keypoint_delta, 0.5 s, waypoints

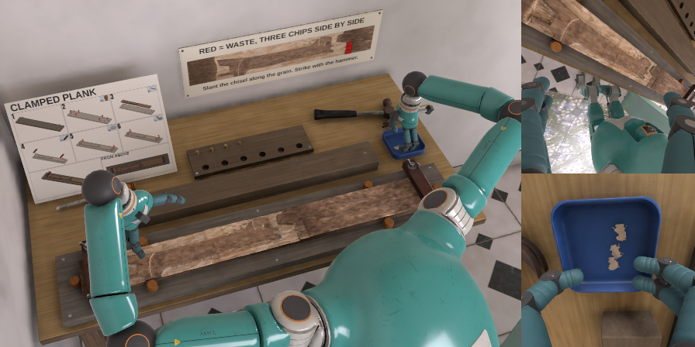R 436 1370 1282, -1 100 3, 29 3 -96, 53, tips 0 -35 133, 12 35 134, -12 35 134. L -224 1115 779, 32 91 27, 63 -42 65, 126, tips 0 75 145, 12 -74 147, -12 -75 147. Base. Camera 1376, 0 77 64, 100 0 0

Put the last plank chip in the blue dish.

R494475494498500505501501496t500498502i500502502m500502502 L500500500t500501500i500500500m500499500 B500500500
